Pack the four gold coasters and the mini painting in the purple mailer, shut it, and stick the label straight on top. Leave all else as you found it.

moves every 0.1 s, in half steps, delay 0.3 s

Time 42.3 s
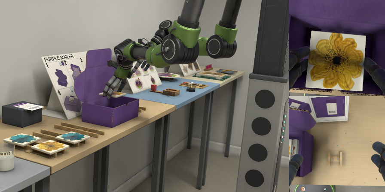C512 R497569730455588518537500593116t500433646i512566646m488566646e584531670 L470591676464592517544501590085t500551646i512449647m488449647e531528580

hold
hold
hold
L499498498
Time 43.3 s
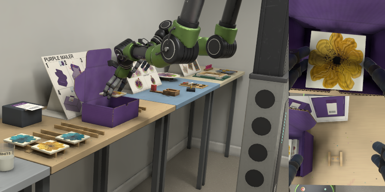C512 R497569730455588518537500593116t500433646i512566646m488566646e584531670 L470590677464592517544500590085t500551646i512449647m488449647e531528580

L479574508
L485566505501502502500
L491554500
L499538498
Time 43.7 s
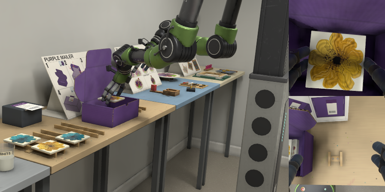C512 R497569730455588518537500593116t500433646i512566646m488566646e584531670 L469596677464592517544501590085t500551646i512449647m488449647e530527582

L501526497
hold
L503504496
hold
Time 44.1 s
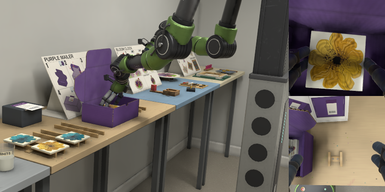C512 R497569730455588518537500593116t500433646i512566646m488566646e584531670 L466608678463591517545501589085t500551646i512449647m488449647e526526587

hold
L501500497t500493500i500506500m500506500
Lt500499500i500500501m500500501
Lt500502500i500498500m500498500
Lt500503500i500497500m500497500
Lt500504500i500497500m500497500
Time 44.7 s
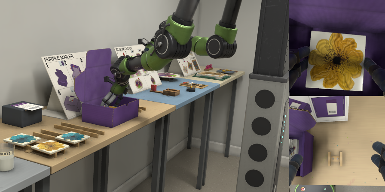C512 R497569730455588518537500593116t500433646i512566646m488566646e584531670 L467609678463591518545501589085t500551645i512449647m488449647e526525587

Lt500508500i500493500m500493500
hold
hold
hold
hold
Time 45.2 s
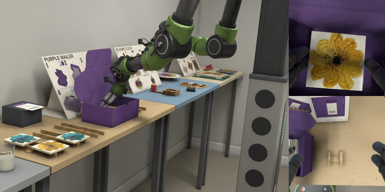C512 R497569730455588518537500593116t500433646i512566646m488566646e584531670 L467609678463591518545501589092t500555645i512445647m488446647e526525587

L501488497
L501472497
L508442494
L518412487
L516402461
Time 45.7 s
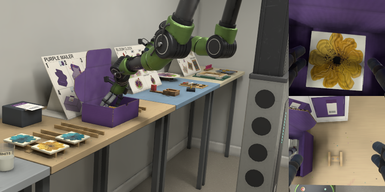C512 R497569730455588518537500593116t500433646i512566646m488566646e584531670 L466609678463591518545501589103t500561645i512440647m488440647e526525587

L503420425
L483450394
L468476379499502498500
L460492372
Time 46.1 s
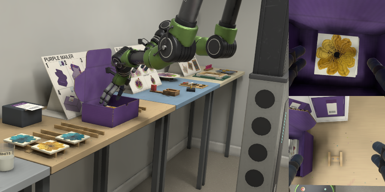C512 R497569730455588518537500593116t500433646i512566646m488566646e584531670 L468596677463591518545500589104t500561645i512440647m488440647e530528581

L459498369499504498500
L459500369
L459500369
L459500369499502498500
